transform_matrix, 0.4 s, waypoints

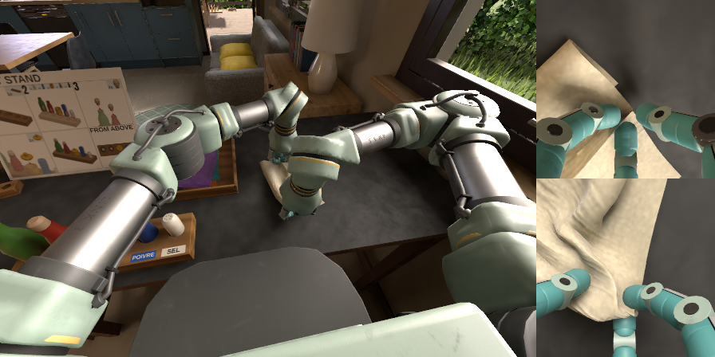R 370 -132 31, 21 -1 -98, -98 0 -21, 21, tips 0 -39 147, 8 2 145, -8 3 146. L 589 -146 18, 23 -3 -97, 97 -8 23, 8, tips 0 18 147, 12 -7 148, -4 -2 145. Base. Head -10 48. Camera 103 -15 478, 65 -12 -75, -17 -98 0
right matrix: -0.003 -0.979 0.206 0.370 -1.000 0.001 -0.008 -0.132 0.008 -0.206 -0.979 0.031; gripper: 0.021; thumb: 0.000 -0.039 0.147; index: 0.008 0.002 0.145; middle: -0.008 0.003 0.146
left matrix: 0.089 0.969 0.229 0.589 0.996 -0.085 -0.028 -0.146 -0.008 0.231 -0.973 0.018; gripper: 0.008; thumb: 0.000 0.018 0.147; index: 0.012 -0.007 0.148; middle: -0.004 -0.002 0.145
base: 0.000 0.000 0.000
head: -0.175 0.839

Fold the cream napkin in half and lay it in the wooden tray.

right matrix: -0.003 -0.979 0.206 0.370 -1.000 0.001 -0.008 -0.132 0.008 -0.206 -0.979 0.037; gripper: 0.006; index: 0.004 0.002 0.144; middle: -0.004 0.002 0.144
left matrix: 0.080 0.968 0.237 0.590 0.997 -0.076 -0.027 -0.146 -0.008 0.238 -0.971 0.026; gripper: 0.007; thumb: 0.000 0.017 0.146; index: 0.010 -0.006 0.148; middle: -0.004 -0.002 0.144
head: -0.176 0.839
